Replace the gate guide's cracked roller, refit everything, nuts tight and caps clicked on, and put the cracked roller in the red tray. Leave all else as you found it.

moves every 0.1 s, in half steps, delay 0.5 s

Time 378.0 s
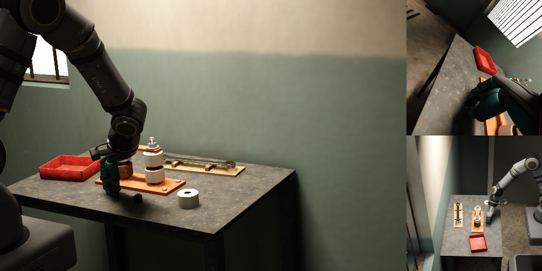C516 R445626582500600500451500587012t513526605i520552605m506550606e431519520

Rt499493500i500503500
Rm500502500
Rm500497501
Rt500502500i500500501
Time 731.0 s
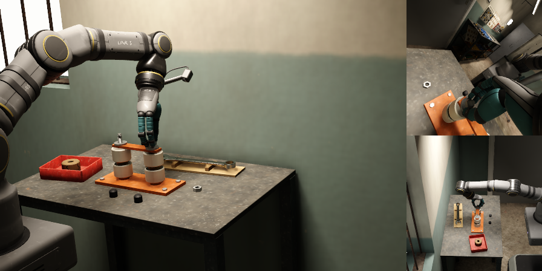C516 R467602593500600500475500403020t513523604i519556605m505556605e422547558

R502502499500448500500
R500500500500406500500
R500498500500374500500
R500498500500362500500
R502498499498358501500
R502498499499356498500
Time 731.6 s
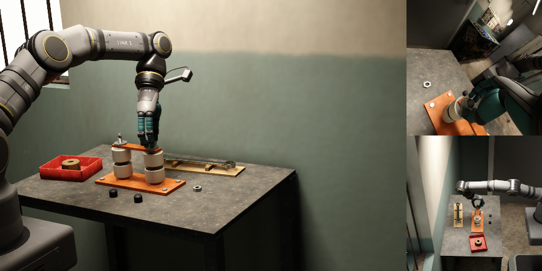C516 R467602593500600500476500403025t513521604i520558605m505558605e422547558

R499498498499356498500
R499500498500358500500
R497500500500360500500
R498500501500360500500
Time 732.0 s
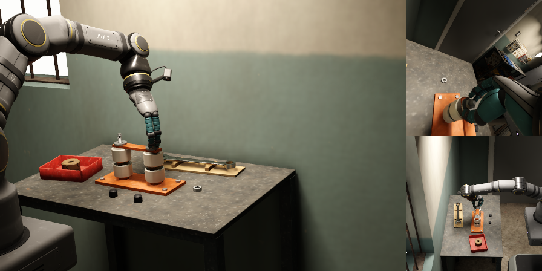C516 R467602593500600501534501406025t513520604i520558605m505558605e411536554

R498500501500364500500
R498500501500370500500
R500500500502388499500
R503498500502408499500
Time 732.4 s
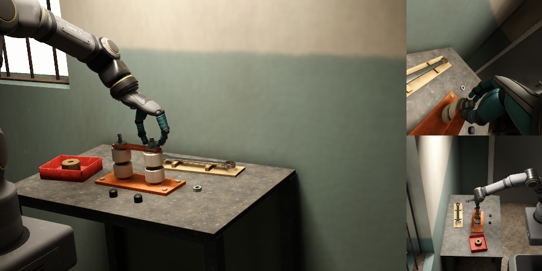C516 R467602593500600500592500460025t513520604i520558605m505558605e404522541

R504498499502422499500
R504498499500426500500
R504498499500426500500
R503498500500424500500
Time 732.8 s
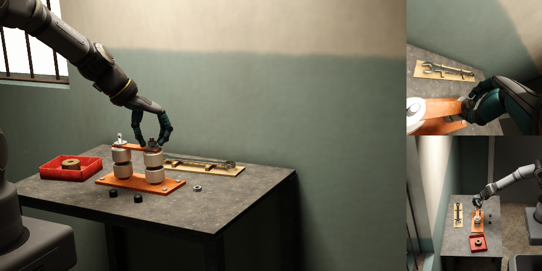C516 R466602593499600499593501536025t513520604i520558605m505558605e406514526

R503498500500422500500
R501498502501410502500
R501498502501390502500
R502498503503372500500
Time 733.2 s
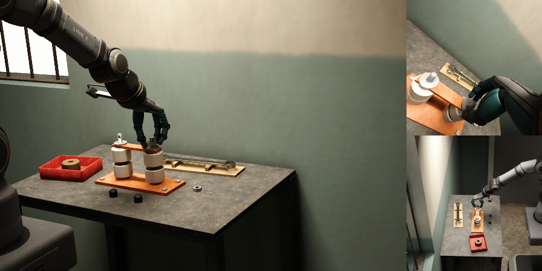C516 R466602593500600499561501579025t513520604i520558605m505558605e414512518

R503498500503362500500
R504500499503358500500
R503500498500358500500
R502502499498358501500
